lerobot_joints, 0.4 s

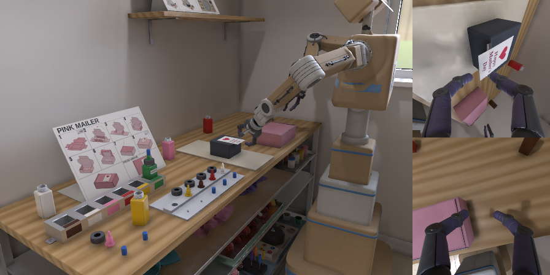R joints 101 13 -122 122 -71 -34 -50, 400 -176 146, 50 -5 -87, -33 -93 -14, 45, tips 0 -31 146, 0 30 147. L joints 77 74 -120 102 -2 1 -82, 441 360 106, 59 -45 -68, 74 -4 67, 31, tips 0 24 146, 0 -24 147. Torso joints 573. Base. Camera -154 1665 578, 50 -81 -31, -85 -52 -1
{"right_j1.pos": 100.7, "right_j2.pos": 12.6, "right_j3.pos": -121.9, "right_j4.pos": 121.7, "right_j5.pos": -71.2, "right_j6.pos": -34.3, "right_j7.pos": -49.5, "right_grip.pos": 35, "right_thumb_x.pos": 0.0, "right_thumb_y.pos": -31.1, "right_thumb_z.pos": 146.1, "right_index_x.pos": 0.0, "right_index_y.pos": 30.1, "right_index_z.pos": 146.7, "left_j1.pos": 77.1, "left_j2.pos": 73.6, "left_j3.pos": -119.8, "left_j4.pos": 101.5, "left_j5.pos": -2.3, "left_j6.pos": 1.2, "left_j7.pos": -82.5, "left_grip.pos": 25, "left_thumb_x.pos": 0.0, "left_thumb_y.pos": 24.0, "left_thumb_z.pos": 146.0, "left_index_x.pos": 0.0, "left_index_y.pos": -23.6, "left_index_z.pos": 146.5, "t1.pos": 573.4, "forward.pos": 0.0, "left.pos": 0.0, "turn_left.pos": 0.0}

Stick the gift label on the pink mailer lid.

{"right_j1.pos": 100.7, "right_j2.pos": 12.6, "right_j3.pos": -122.0, "right_j4.pos": 121.8, "right_j5.pos": -71.3, "right_j6.pos": -34.3, "right_j7.pos": -49.4, "right_grip.pos": 35, "right_thumb_x.pos": 0.0, "right_thumb_y.pos": -31.3, "right_thumb_z.pos": 146.4, "right_index_x.pos": 0.0, "right_index_y.pos": 30.4, "right_index_z.pos": 146.7, "left_j1.pos": 74.9, "left_j2.pos": 67.7, "left_j3.pos": -118.7, "left_j4.pos": 94.5, "left_j5.pos": -0.9, "left_j6.pos": 2.7, "left_j7.pos": -80.4, "left_grip.pos": 25, "left_thumb_x.pos": 0.0, "left_thumb_y.pos": 24.1, "left_thumb_z.pos": 146.0, "left_index_x.pos": 0.0, "left_index_y.pos": -23.9, "left_index_z.pos": 146.3, "t1.pos": 573.4, "forward.pos": 0.0, "left.pos": 0.0, "turn_left.pos": 0.0}
